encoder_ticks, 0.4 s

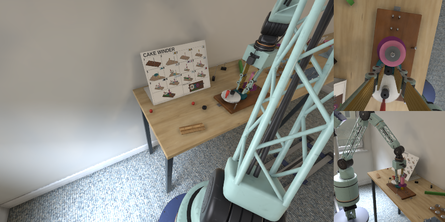R joints 53 29 112 1 39 37, 449 -540 82, 1 1 -100, -100 1 -1, 32. Torso joints 29. Base. Camera 52 174 608, 61 -31 -73, -46 -89 0
2647,2374,3322,2063,2496,2467,32,29,0,0,2048

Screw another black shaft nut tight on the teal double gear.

2635,2379,3312,2047,2501,2496,30,29,0,0,2047
